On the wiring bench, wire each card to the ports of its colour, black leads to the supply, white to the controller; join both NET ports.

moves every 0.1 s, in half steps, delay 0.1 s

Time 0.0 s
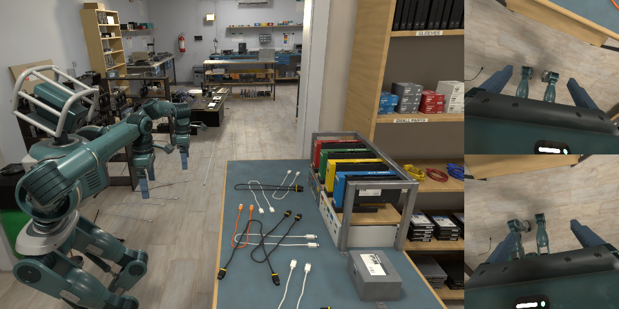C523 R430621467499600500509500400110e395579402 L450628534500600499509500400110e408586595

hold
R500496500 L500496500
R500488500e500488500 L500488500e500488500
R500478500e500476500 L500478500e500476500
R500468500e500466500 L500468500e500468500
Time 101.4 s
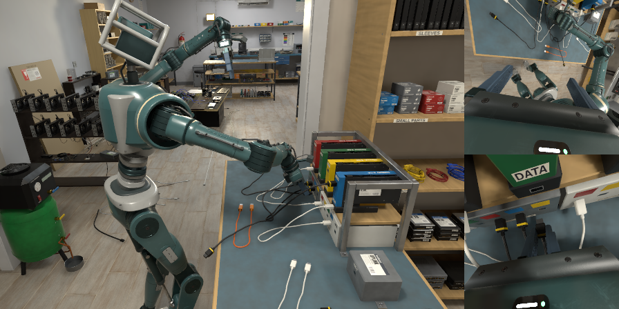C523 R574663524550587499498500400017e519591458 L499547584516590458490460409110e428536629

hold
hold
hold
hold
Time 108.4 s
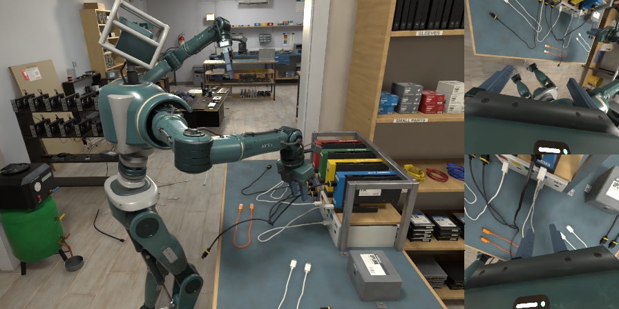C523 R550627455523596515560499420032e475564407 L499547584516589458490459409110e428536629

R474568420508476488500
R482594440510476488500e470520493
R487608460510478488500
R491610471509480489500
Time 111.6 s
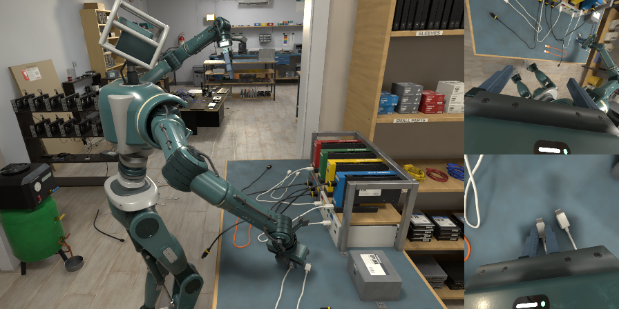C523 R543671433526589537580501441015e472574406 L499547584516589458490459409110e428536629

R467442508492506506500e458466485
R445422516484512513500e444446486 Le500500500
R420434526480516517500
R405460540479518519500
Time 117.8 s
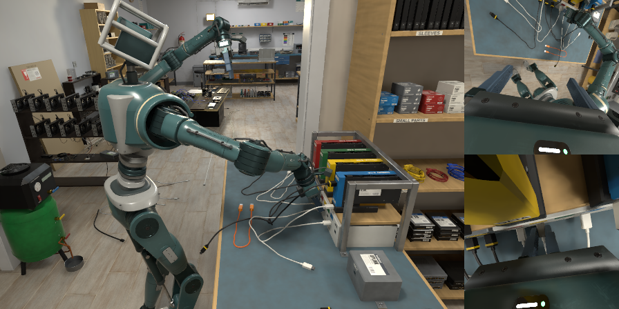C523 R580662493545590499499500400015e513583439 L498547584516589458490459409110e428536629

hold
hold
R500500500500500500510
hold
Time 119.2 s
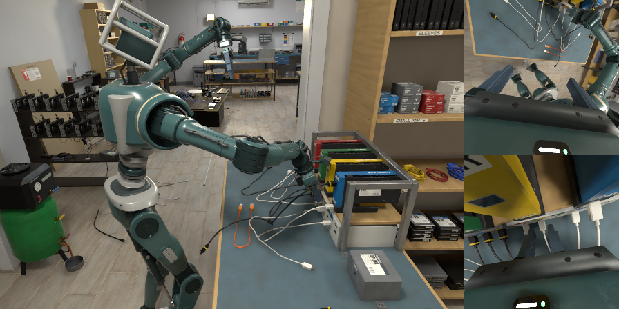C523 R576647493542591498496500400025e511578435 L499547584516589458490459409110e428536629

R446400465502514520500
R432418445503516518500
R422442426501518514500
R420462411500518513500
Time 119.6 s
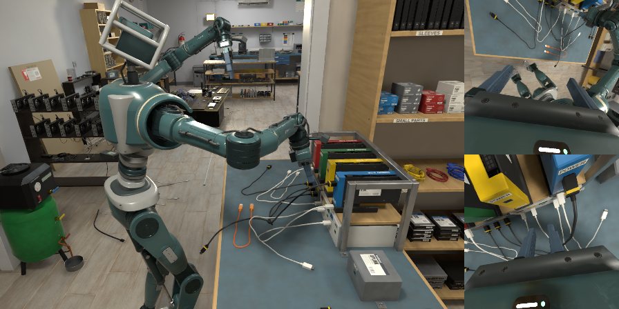C523 R565625486530595496485500401025e505572427 L499547584516589458490459409110e428536629

R432476398501518508500
R451484388502518504500e408484438
R483492381498518499500e418490451
R511506378497518495500e436496467
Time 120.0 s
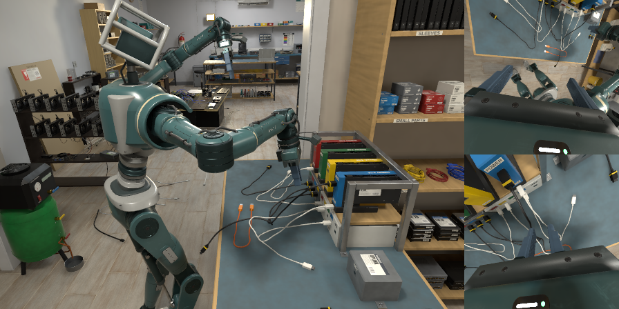C523 R550619464524597493472500404025e487567412 L499547584516589458490459409110e428536629

R521540392493518489500
R518576413492518485500
R508600441491516482500
R500614463490514481500
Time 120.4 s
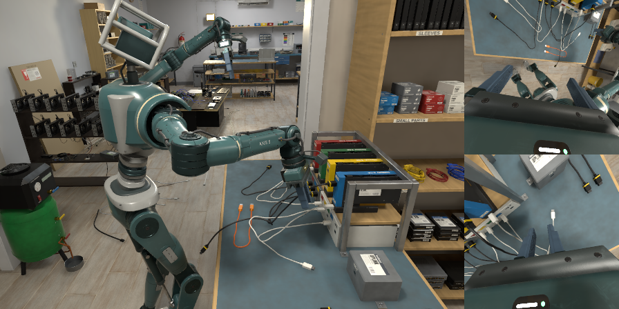C523 R553627441529595486459499409025e475565407 L499547584516590458490459409110e428536629

R494620476490512481500
R493618481490512484500
R493596486493508489500
R495570490498504493500
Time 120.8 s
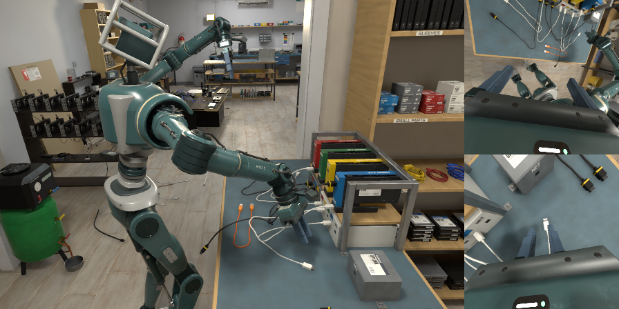C523 R552653433540588475450498414025e479565408 L499547584516589458490459409110e428536629

R497538495
R498516499
hold
hold
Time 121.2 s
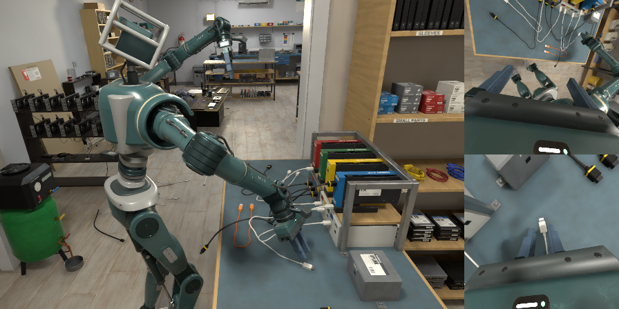C523 R552663432542587474448499415025e484567410 L499547584516589458490459409110e428536629

hold
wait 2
R505512497
R511524493
R510534495
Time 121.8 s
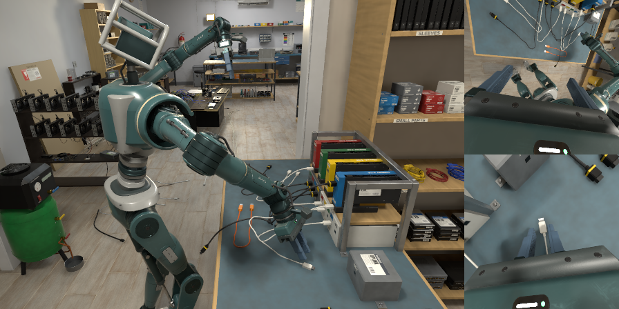C523 R552664432542587474448499415025e484567411 L499547584516589458490459409110e428536629

R504536498
R501528498
R501514498
R502506501
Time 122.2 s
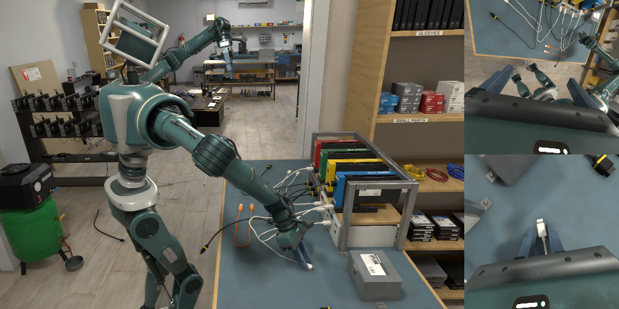C523 R553671431542587473448499415025e489569413 L499547584516590458490459409110e428536629

hold
hold
R498500499499500502475
hold
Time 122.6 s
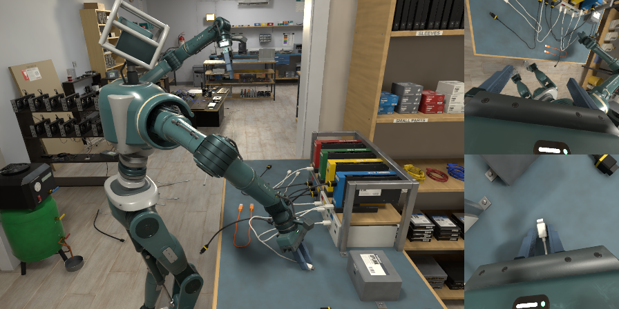C523 R554672431542587474448499415025e489570414 L499547584516589458490459409110e428536629

hold
hold
hold
hold
R499486502
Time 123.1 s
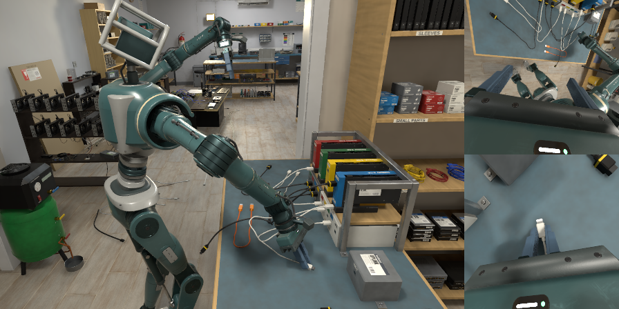C523 R553672431541587473448498415015e489570414 L499547584516589458490459409110e428536629

R500468503
R499434504500496500500e458484475
R496402507500490500500e438480468
R491390516501486498500e435480471
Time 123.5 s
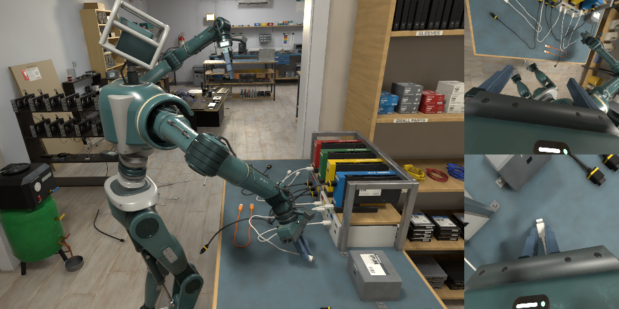C523 R553661432542587474450498413015e485568411 L499547584516589458490459409110e428536629

R488394527500486500500e443482478
R480412551500484500500
R472430576500482500500
R475446594500482500500
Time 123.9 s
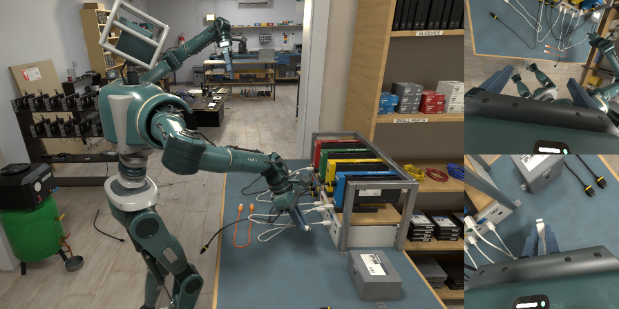C523 R550641438545587479459499409015e472564406 L499547584516590458490459409110e428536629

R483460604500480500500
R491468613500480500500
R499474612500480500500
R516486611500480500500
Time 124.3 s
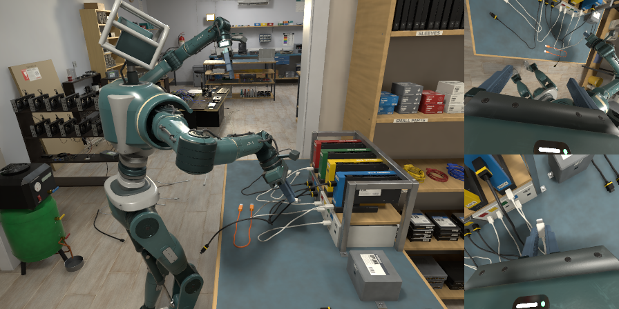C523 R546630464548587487475499403015e479565408 L499547584516590458490460409110e428536629

R534502608500480500500
R554522591500482500500
R570540575501484498500
R579550565501484498500
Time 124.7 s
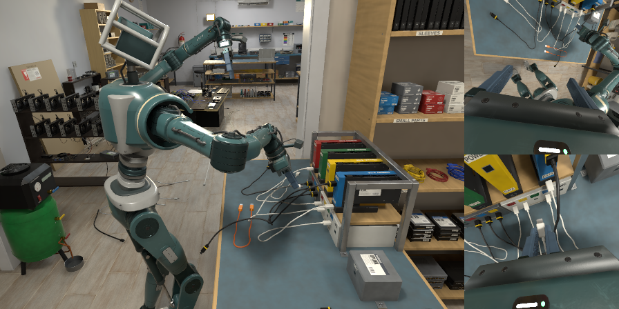C523 R553631484549587493488499401015e497570419 L499547584516590458490460409110e428536629

R578554553501486498500e553520558
R564544539501492498500
R546528526501496498500
R525518511
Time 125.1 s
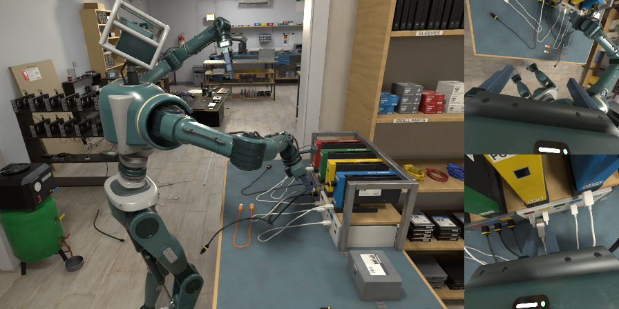C523 R570643497550587498498499400015e509575432 L499547584516590458490459409110e428536629

R512508505
hold
hold
hold
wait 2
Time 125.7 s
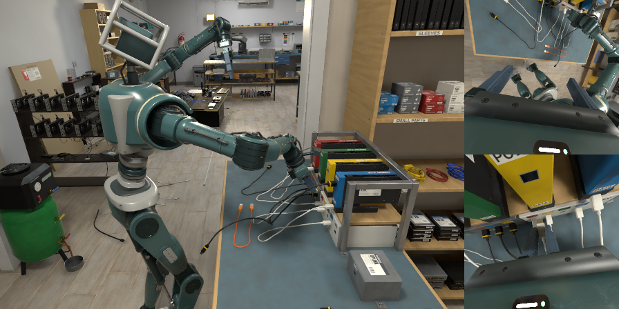C523 R573645498550586499498500400015e511577435 L499547584516589458490459409110e428536629

R501500498
R505500497
R508500494
R508498494
R507498495497500500500
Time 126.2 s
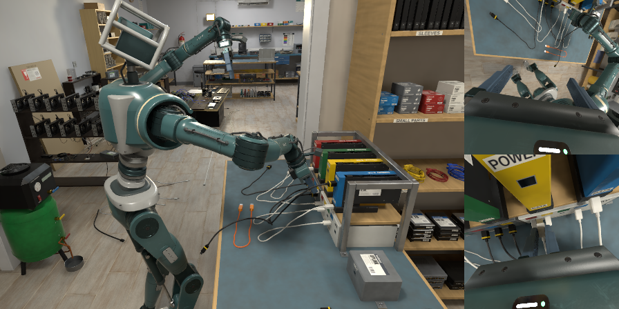C523 R574645497550586499498500400015e511576435 L499547584516589458490459409110e428536629

R507500495
R507500495
R508500494
R510500495
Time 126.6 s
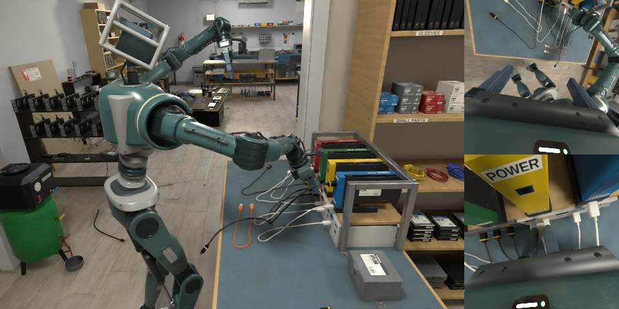C523 R576644496550587498498498400015e511576435 L499547584516589458490459409110e428536629

R510500498
R510500501
R510500501
R510498501
